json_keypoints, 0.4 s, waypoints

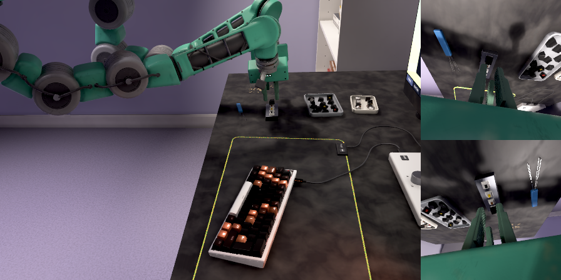R 498 278 54, -1 34 -94, -96 -25 -8, 23. L 489 322 64, 15 -22 -96, 96 26 9, 18. Base. Camera 806 -839 561, -37 79 -49, 92 39 -7
{"right": {"points": [499.0, 237.2, 166.8, 519.0, 283.1, 55.6, 477.3, 272.1, 52.0]}, "left": {"points": [471.4, 348.8, 179.2, 507.1, 327.3, 65.1, 471.0, 317.5, 61.9]}, "base": [0.0, 0.0, 0.000]}

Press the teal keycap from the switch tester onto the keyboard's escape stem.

{"right": {"points": [498.9, 237.3, 167.1, 519.0, 283.3, 56.0, 477.4, 272.3, 52.3]}, "left": {"points": [470.0, 347.7, 178.3, 505.3, 326.1, 64.1, 469.0, 316.8, 60.9]}, "base": [0.0, -0.1, 0.000]}
